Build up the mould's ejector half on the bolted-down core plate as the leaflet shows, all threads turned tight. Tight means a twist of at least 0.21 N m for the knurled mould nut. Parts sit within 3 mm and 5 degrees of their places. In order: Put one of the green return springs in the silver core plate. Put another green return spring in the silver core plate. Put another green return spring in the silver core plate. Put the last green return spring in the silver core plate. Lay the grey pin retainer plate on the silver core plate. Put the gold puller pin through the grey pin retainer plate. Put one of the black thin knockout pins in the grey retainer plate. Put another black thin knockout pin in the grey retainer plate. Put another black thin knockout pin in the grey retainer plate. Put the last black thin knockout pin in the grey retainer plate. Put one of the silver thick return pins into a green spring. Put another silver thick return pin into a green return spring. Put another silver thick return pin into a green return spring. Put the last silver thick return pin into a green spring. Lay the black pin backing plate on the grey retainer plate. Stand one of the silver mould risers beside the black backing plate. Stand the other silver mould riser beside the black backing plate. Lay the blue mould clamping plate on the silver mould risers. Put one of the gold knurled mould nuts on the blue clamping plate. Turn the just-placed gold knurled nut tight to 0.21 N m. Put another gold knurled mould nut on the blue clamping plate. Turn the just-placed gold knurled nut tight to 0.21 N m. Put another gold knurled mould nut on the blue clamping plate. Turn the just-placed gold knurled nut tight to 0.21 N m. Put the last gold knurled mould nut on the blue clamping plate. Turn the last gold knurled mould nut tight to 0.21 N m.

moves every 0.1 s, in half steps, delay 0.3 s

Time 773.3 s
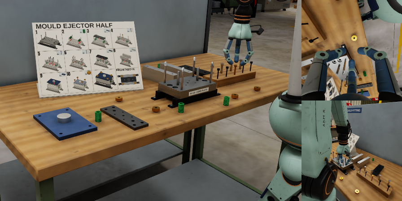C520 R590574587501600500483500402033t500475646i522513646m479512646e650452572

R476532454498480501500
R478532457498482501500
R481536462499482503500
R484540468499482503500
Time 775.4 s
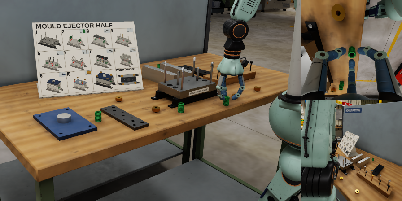C520 R580603566500600500519500402033t500475646i522513646m479512646e615460571

Rt500504500i496498500m504498500
hold
Rt500504500i496498500m504498500
Rt500504500i496498500m504498500
Rt500504500i496498500m504498500
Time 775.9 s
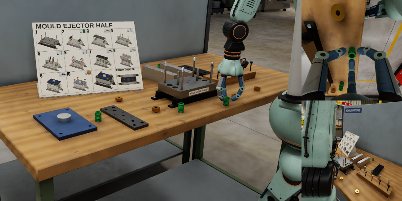C520 R580603566500600500519500402030t500477646i520512646m480511646e614461571

Rt500504500i496498500m504498500
Rt500504500i496497500m504497500
Rt500501500i499499500m501499500
Rt500504498i494496497m506496497
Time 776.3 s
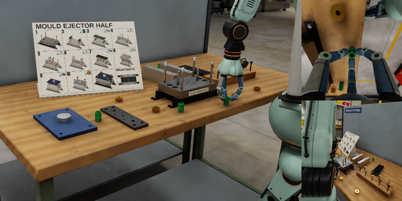C520 R580603566500600500519500402020t500482646i516510647m485509647e614461571

Rt500508496i489494494m511494494
R500496500t500511495i486492492m514492492
R500472500500502500500t500510495
R500444500500504500500
R499416503500506500500
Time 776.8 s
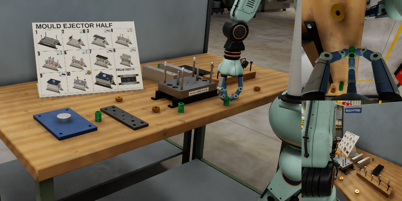C520 R580603566500600500519500402017t500484646i515508646m486508647e614461571

R495396507500510500500
R490386515500514500500
R484390525500514500500
R472402539501514497500
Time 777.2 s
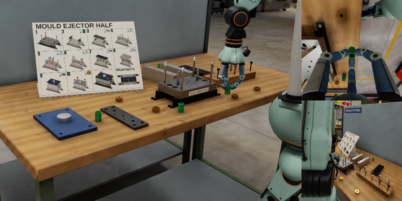C520 R580589567500600500515500401016t500484646i514508646m486508646e626456572

R458416556501514497500
R445442573500514500500
R439470583500512500500
R447492573502510499500
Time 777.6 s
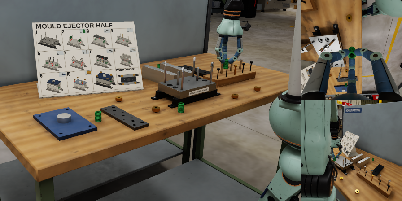C520 R575566573500600500504500400016t500484646i514508646m486508646e645452572

R456502564502510499500
R462508554503508501500
R467512547503506501500
R472522539500506500500
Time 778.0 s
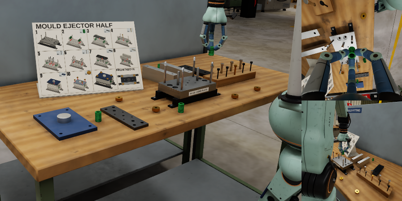C520 R563560589500600499496499400016t500484646i514508646m486508646e638453575

R476536534500506500500
R486546520503504501500
R496548505
R502530499
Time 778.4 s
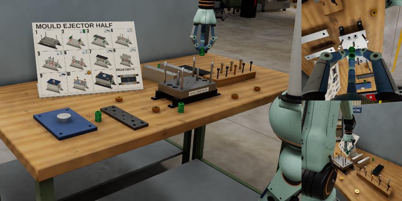C520 R556564599501600499490499400016t500484646i514508646m486508646e629456579

R502512499
hold
hold
hold
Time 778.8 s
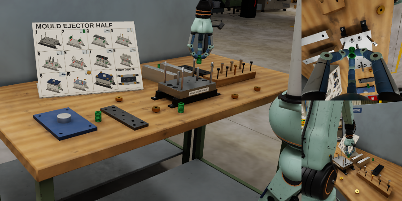C520 R555572600500600500489500401016t500484646i514508646m486508646e622458581

R505514504
R511530507
R508540507497500499500
R504546502
R500550500499500498500
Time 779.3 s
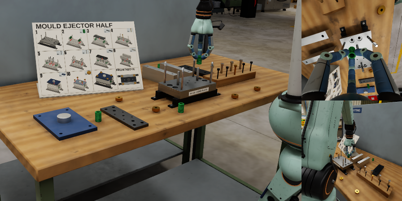C520 R556573601500600501489501401016t500484646i514508646m486508646e622458581

R500548500
R500528500
hold
R502500499
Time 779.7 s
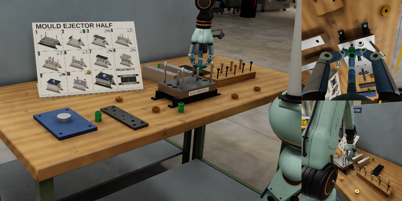C520 R557583602501600499489499401016t500484646i514508646m486508646e617461584

R500500500
hold
hold
hold
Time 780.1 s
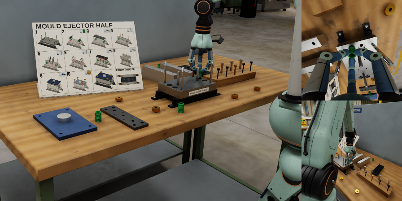C520 R557587602501600499489499401016t500484646i514508646m486508646e614462584

R500502500
R500504500t500509496i487494493
R498506501
R497508499
R500504496
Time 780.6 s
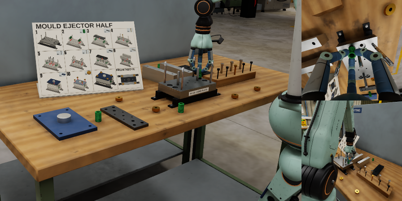C520 R557587602501600499489499401016t500484646i514508646m486508646e614463585

R502500496
R504502500
R503502505
R498500508
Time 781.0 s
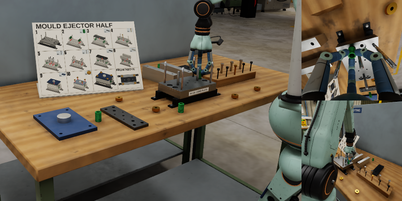C520 R557588601501600499489499401016t500484646i514509646m486508646e613463585

R494498506
R495500498
R494500494
R498500497
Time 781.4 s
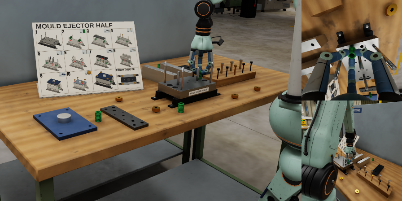C520 R557588602501600499489499401016t500484646i514509646m486508646e613463585

R503500501
R503502501
R502504499
R502504499
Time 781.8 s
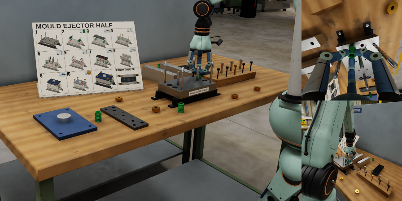C520 R556588601501600499489499401016t500484646i514509646m486508646e613463585

R500502500
hold
hold
Rt500507497i491495496m511495495
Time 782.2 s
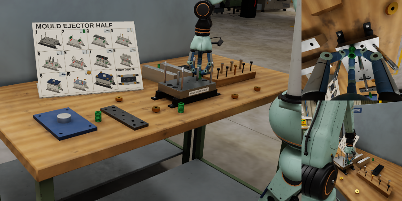C520 R557589602501600499489499401016t500484646i514509646m486508646e613463585

Rt500502499i497498499m504498498
Rt500499500i501501500m499500500
Rt500497500i502502500m497501500
Rt500496500i503502500m497502500
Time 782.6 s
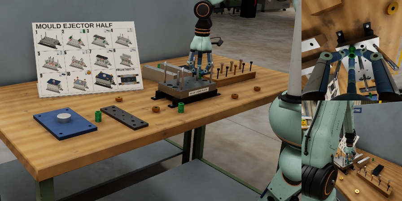C520 R557589602501600499489499401016t500484646i514509646m486508646e613463585

hold
hold
Rm498501500
Rt500499500
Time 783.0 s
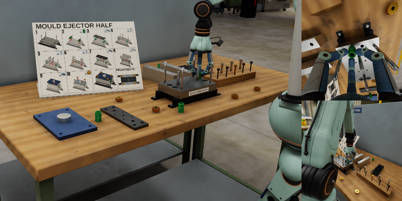C520 R557589602501600499489499401023t500480646i517511646m483509647e613463585

Ri501500500
R500496500
R500480500
R500460500
R500446500
R500440500
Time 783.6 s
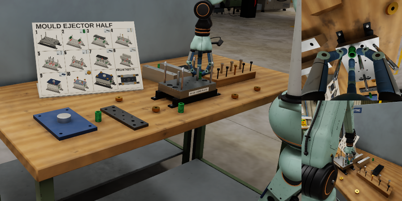C520 R557589602501600499489499401027t500478646i518511647m481511647e613463585

R500444500
R500454500
R500474500
hold
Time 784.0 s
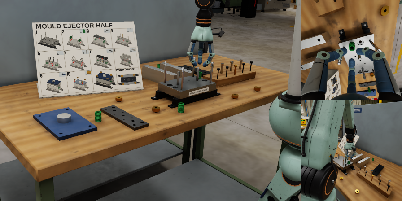C520 R557578602501600499489499401027t500478646i519511647m481511647e620460583

hold
hold
hold
R494486515500502500500t500497500i503501500m497502500
R485474531500504500500
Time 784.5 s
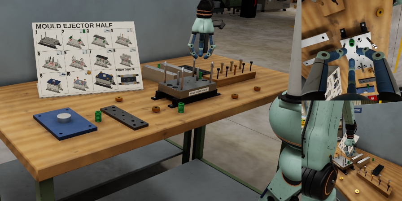C520 R557572602501600499489499401027t500478646i519511647m481511647e623458581

R479482544500504500500
R474498551499504498500i501501500
R471510558499504498500
R467516564500506500500
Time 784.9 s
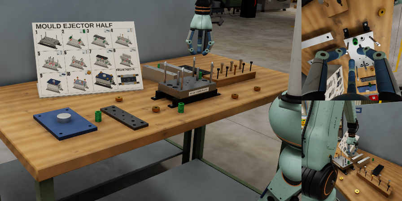C520 R555568606501600499487499401032t500476646i521512647m479512647e623458582

R463520574501506502500
R458526588503506501500
R453528596503508501500
R450530599501508502500
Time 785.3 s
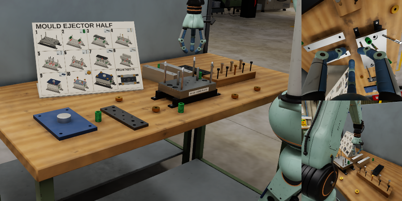C520 R548570619502600498484498401033t500475646i521512647m478513647e616463588

R451528597501508502500
R453528596503508501500
R453528596503508501500
R453528596503508501500
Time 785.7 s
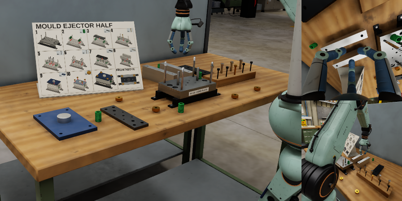C520 R537576640502600498478498402034t500475646i521513647m478513647e604473600

R459526585501506502500
R463524574501506502500
R468520562503506501500
R474520551503504501500
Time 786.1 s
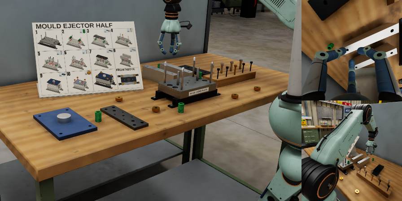C520 R527582660502600498472499404034t500475646i521513647m478513647e594490612

R476524548501504502500
R479530544500504500500
R485538531
R491540517501502502500
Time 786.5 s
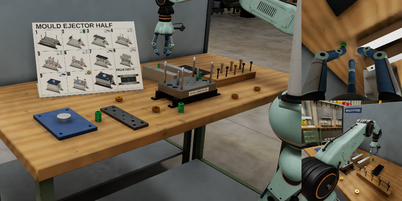C520 R520587673502600498469499405034t500475646i521513647m478513647e587509621

R495524507
hold
hold
hold
